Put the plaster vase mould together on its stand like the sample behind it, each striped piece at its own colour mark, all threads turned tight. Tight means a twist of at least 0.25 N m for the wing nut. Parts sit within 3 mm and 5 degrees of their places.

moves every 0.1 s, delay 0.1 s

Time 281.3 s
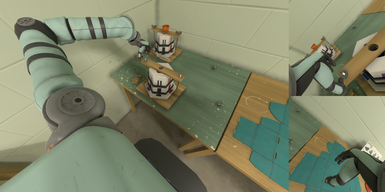C556 R619592259500600500589500546050t513508605i518571605m504571606e616519181 L495586374498600494433495426025t513487590i513434591m505463562e415528326 E542550

hold
Lt500500501i500499502m500500501
Lt501504507i500494508m500499510
Lt502512512i502486512m499489528
Lt501519511i503482510m498463539
Lt501519506i504487505m499452531
Lt499512501m500464513
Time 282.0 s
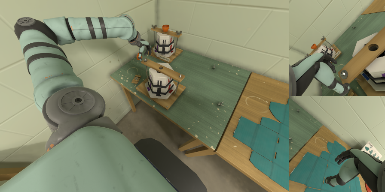C556 R619592259500600500589500546050t513508605i518571605m504571606e616519181 L495586374498600494433495426060t515502603i515416605m503442599e415528326 E542550

Lt498505499i502497499m500480501
Lm500490499
Lt499501500m500494500
hold
hold
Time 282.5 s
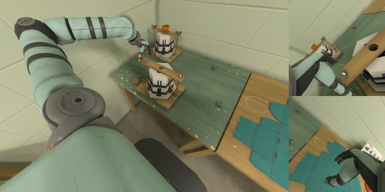C556 R619592259500600500589500546050t513508605i518571605m504571606e616519181 L495586374498600494433495426081t513511603i518414605m503411605e415528326 E542550

hold
L499486499500504500500t500490501i500504500m500506500
L495473501500508500500t500488501i500509500m500512500
L482464505501514500500t500488500i500508499m500512500
L467464510501520500500t500488500i500505498m500512500
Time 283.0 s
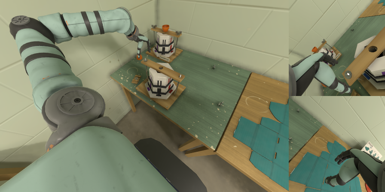C556 R619592259500600500589500546050t513508605i518571605m504571606e616519181 L493578375498600495427495432068t513501604i517422607m503419605e414526324 E542550

L457480513501525500500t500487500i500507499m500512500
L455503514501528499500t500488500i500511500m500512500
L468530511501530499500t500495500i500507500m500505500
L484551505501531499500t500497500i500505500m500505500
L495559501501531499500t499500500i500501500m500501500e517521522
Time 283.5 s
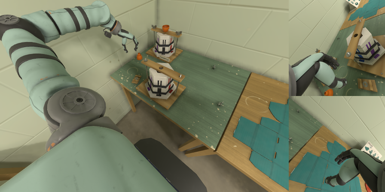C556 R619592259500600500589500546050t513508605i518571605m504571606e616519181 L474581382498600498403497477040t513487604i517434605m503434605e410524320 E542550

L499559499501530499500t500495500i500504500m500502500e520527524
L500557498501528499500t500501500i500501500e518539522
L499557498501525499500t500496500i500503500m500502500e517547518
L499551498501519499500t500501500i500501500m500501500e515544512
L500541498501514500500t500499500e514538508
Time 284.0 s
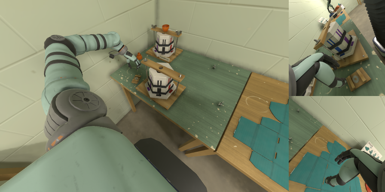C556 R619592259500600500589500546050t513508605i518571605m504571606e616519181 L473614382500600499404500529035t513484604i517437605m504437605e419542331 E542550

L500530498501508500500t500501500e510529504
L500520498501504500500e506522502
L500509498
hold
hold
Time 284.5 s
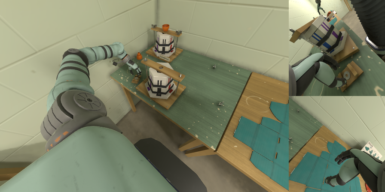C556 R619592259500600500589500546050t513508605i518571605m504571606e616519181 L472627382500600500408500539035t513485604i517437605m504437605e423556333 E542550

hold
hold
hold
L501498499
hold
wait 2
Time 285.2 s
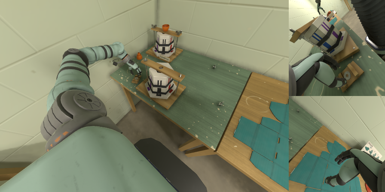C556 R619592259500600500589500546050t513508605i518571605m504571606e616519181 L473626382500600500408500539035t513485604i517437605m504437605e423556333 E542550

Li500498500m500501500
Lt500506501i499492501m500508497
Lt501512501i498485501m501521483
Lt500521500i496479499m501525466
Lt501517499m501517466
Lt500512498i498492498m500506477
Lt500507498i499495498m501501491
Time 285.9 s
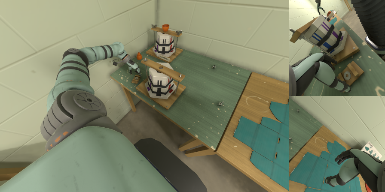C556 R619592259500600500589500546050t513508605i518571605m504571606e616519181 L473626382500600500408500539051t513503605i514416605m504463573e423556333 E542550

Lm500500496
Lm500499498
hold
hold
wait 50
L501505499t500492501i500508501
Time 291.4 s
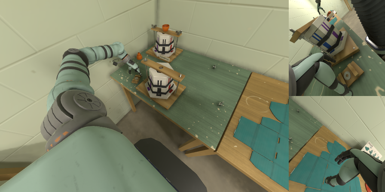C556 R619592259500600500589500546050t513508605i518571605m504571606e616519181 L473626382500600500408500539061t513510603i513411603m505463563e423556333 E542550

L501513499t500489497i500516493e505516500
L500514499500499501500t500486492i500517488e505518500
L500511499t500487487i500512488e504514499
L500506499t500489490i500509494e503510499
Lt500490494i500503498
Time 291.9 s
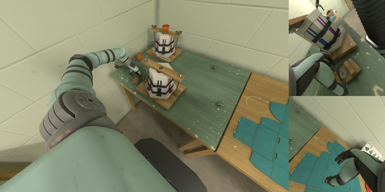C556 R619592259500600500589500546050t513508605i518571605m504571606e616519181 L473633382499600500408499538032t513492594i513432592m505463563e424562333 E542550

Lt500497498i501504500
Lt500496499i500502500
Lt500498499i500503499m500500499
Lt500499500i500501500
Li500502500
Lt500498499i500504499m500500499
Lt500501500i500501500m501500500
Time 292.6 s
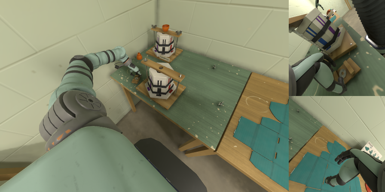C556 R619592259500600500589500546050t513508605i518571605m504571606e616519181 L473633382499600500408499538022t513485591i514438591m505463562e424563333 E542550

Lt501500500i500498500m500500501
Lt500501500
hold
L500499499
L500503499
L500507498
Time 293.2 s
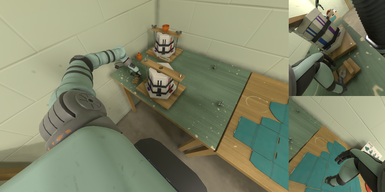C556 R619592259500600500589500546050t513508605i518571605m504571606e616519181 L473634382499600500408499538022t513485590i514437591m505463563e424563333 E542550

L500509499e504513498
L500508499e504514498
L499504498500500499500
hold
L500498499
